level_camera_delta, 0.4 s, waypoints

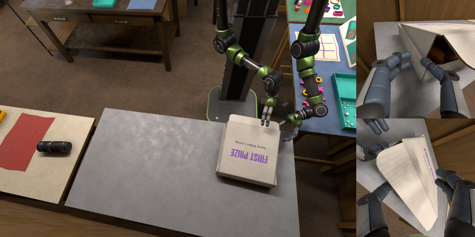R 389 1000 485, -22 50 -84, -42 -82 -38, 81, tips 0 -50 145, 12 49 147, -12 48 147. L 482 1064 427, -60 30 -74, -78 -1 63, 20, tips 0 19 146, 12 -17 147, -12 -18 146. Base. Camera 1943, -8 88 47, 100 9 0

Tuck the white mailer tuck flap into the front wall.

R500480500500500500499t500501500i500500500m500499500 L500507500501500498499t500498500i500500500m500500500 B501500500
